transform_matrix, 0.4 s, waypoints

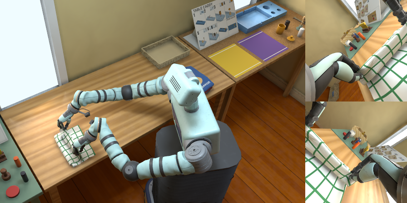R 680 -208 73, 17 7 -98, 90 39 19, 0, tips 12 31 105, 17 42 105, 3 41 106. L 612 -44 69, 16 6 -99, -92 -35 -17, 1, tips 13 -30 105, 18 -43 106, 4 -43 106. Base. Camera 500 943 1491, -17 -66 -73, -98 19 6
right matrix: -0.397 0.902 0.172 0.680 0.918 0.391 0.070 -0.208 -0.004 0.185 -0.983 0.073; gripper: 0.000; thumb: 0.012 0.031 0.105; index: 0.017 0.042 0.105; middle: 0.003 0.041 0.106
left matrix: 0.356 -0.922 0.155 0.612 -0.935 -0.350 0.061 -0.044 -0.002 -0.167 -0.986 0.069; gripper: 0.001; thumb: 0.013 -0.030 0.105; index: 0.018 -0.043 0.106; middle: 0.004 -0.043 0.106
base: 0.000 0.000 0.000

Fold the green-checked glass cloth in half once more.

right matrix: -0.381 0.890 0.249 0.669 0.924 0.369 0.096 -0.213 -0.007 0.267 -0.964 0.064; thumb: 0.014 0.050 0.099; index: 0.016 0.032 0.101; middle: 0.004 0.035 0.103
left matrix: 0.356 -0.906 0.231 0.604 -0.935 -0.344 0.093 -0.047 -0.005 -0.249 -0.969 0.061; gripper: 0.000; thumb: 0.014 -0.045 0.099; index: 0.017 -0.033 0.102; middle: 0.004 -0.038 0.103
